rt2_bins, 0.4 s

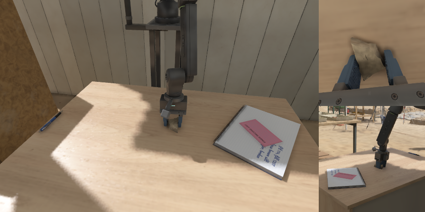R 469 103 16, 9 1 -100, 6 -100 0, 43. Camera 1006 166 465, -80 -17 -57, -20 98 -1

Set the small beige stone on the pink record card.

0 128 141 150 128 128 130 185
